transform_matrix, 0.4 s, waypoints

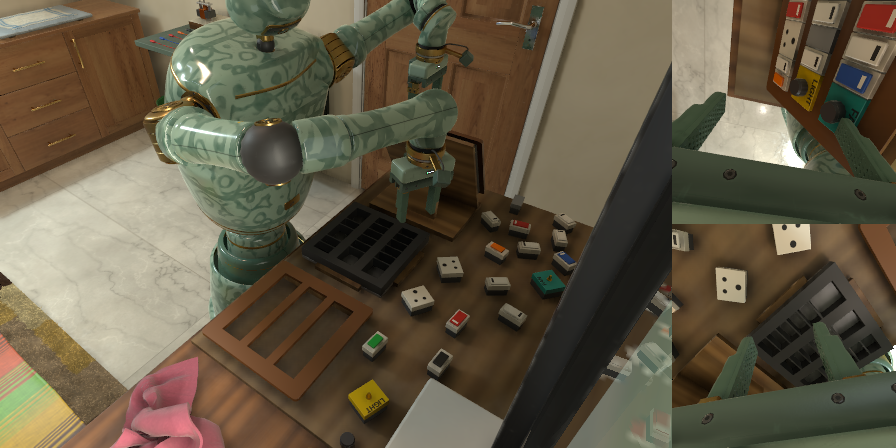R 520 -23 189, -1 -1 -100, -49 -87 1, 57. L 363 286 250, 0 0 -100, 0 -100 0, 110. Base. Camera 814 -682 740, -46 62 -64, 80 60 -1
right matrix: 0.872 -0.490 -0.010 0.520 -0.490 -0.872 -0.006 -0.023 -0.006 0.010 -1.000 0.189; gripper: 0.057
left matrix: 1.000 0.001 0.000 0.363 0.001 -1.000 0.000 0.286 0.000 0.000 -1.000 0.250; gripper: 0.110
base: 0.000 0.000 0.000

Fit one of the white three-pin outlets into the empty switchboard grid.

right matrix: 0.631 -0.775 -0.001 0.597 -0.775 -0.631 0.008 0.024 -0.007 -0.004 -1.000 0.077
left matrix: 1.000 0.001 0.000 0.363 0.001 -1.000 -0.001 0.286 0.000 0.001 -1.000 0.250
